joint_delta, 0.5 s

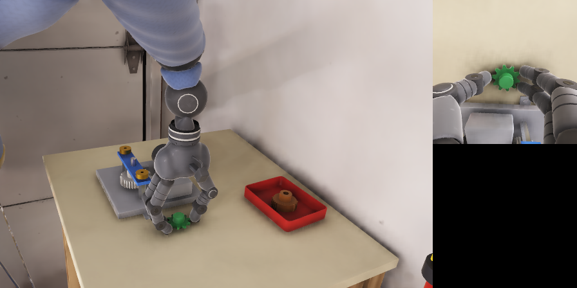R joints 124 38 -124 131 -64 12 -19, 582 -181 872, 0 1 -100, -96 -29 0, 46, tips 0 -35 176, 15 34 178, -15 34 178. Torso joints 558. Camera 486 -861 1371, 21 88 -43, 98 -19 8

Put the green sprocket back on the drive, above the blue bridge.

R496500501500500496500479t500508499i500493500m500492500
